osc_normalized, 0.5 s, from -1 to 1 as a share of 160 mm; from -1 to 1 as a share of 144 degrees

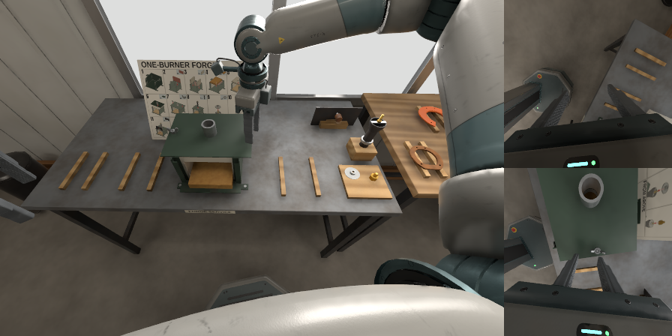R 571 -100 924, 0 0 -100, 88 -48 0, 47. L 412 413 987, 0 0 -100, 94 35 0, 96. Base. Camera 127 -13 1349, 59 -11 -80, -19 -98 0

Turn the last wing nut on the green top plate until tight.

[0.106, 0.266, 0.001, 0.000, 0.000, 0.000, 0.27, 0.000, 0.002, -0.001, 0.000, 0.000, 0.000, -0.49, 0.000, 0.000, 0.000]
